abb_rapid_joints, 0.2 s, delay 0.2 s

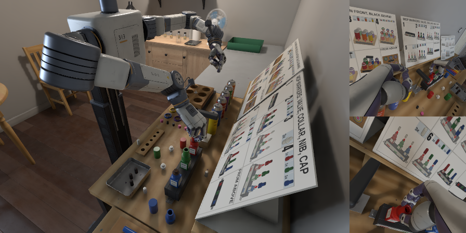R joints 104 38 -124 120 47 -69 107, 521 -156 134, 0 -1 -100, 98 -20 0, 12, tips 16 32 124, 24 59 126, 6 59 125, -10 41 57, -22 41 52. L joints 90 76 -95 121 121 -33 23, 455 154 284, -26 -72 -64, -94 34 0, 0, tips 33 -78 95, 28 -110 121, 5 -40 64, -9 -38 59, -22 -37 55. Torso joints 780. Base. Camera 684 -635 601, -37 71 -60, 89 46 -1
T_ROB_R: MoveAbsJ [104.4,38.1,-124.4,119.9,47.2,-69.1,107.5], vmax, fine, tool0;
T_ROB_R: g_MoveTo 12.3;
T_ROB_R: Set_thumb [15.8,31.7,124.4];
T_ROB_R: Set_index [23.8,58.9,125.8];
T_ROB_R: Set_middle [6.4,59.0,125.2];
T_ROB_R: Set_ring [-9.9,41.2,56.9];
T_ROB_R: Set_little [-21.9,41.4,51.7];
T_ROB_L: MoveAbsJ [90.5,76.1,-94.9,120.9,121.3,-33.1,23.4], vmax, fine, tool0;
T_ROB_L: g_MoveTo 0.0;
T_ROB_L: Set_thumb [33.0,-78.1,94.6];
T_ROB_L: Set_index [28.4,-110.4,121.4];
T_ROB_L: Set_middle [5.3,-40.5,64.3];
T_ROB_L: Set_ring [-9.5,-37.8,58.7];
T_ROB_L: Set_little [-21.8,-37.2,54.7];
Set_torso [779.9];
Set_base [0.0,0.0,0.0];

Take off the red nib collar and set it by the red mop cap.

T_ROB_R: MoveAbsJ [110.1,47.2,-132.3,116.1,56.7,-31.4,54.2], vmax, fine, tool0;
T_ROB_R: g_MoveTo 0.0;
T_ROB_R: Set_thumb [16.7,49.5,118.4];
T_ROB_R: Set_index [21.9,48.9,122.5];
T_ROB_R: Set_middle [5.9,51.1,121.8];
T_ROB_R: Set_ring [-9.9,42.2,56.0];
T_ROB_R: Set_little [-21.5,41.3,51.8];
T_ROB_L: MoveAbsJ [90.5,76.1,-94.8,120.8,121.6,-33.3,23.1], vmax, fine, tool0;
T_ROB_L: Set_thumb [33.1,-78.1,94.6];
T_ROB_L: Set_index [28.4,-110.6,121.2];
T_ROB_L: Set_middle [5.4,-40.5,64.2];
T_ROB_L: Set_ring [-9.6,-37.5,58.2];
T_ROB_L: Set_little [-21.9,-37.1,54.5];
Set_base [0.0,0.1,0.0];
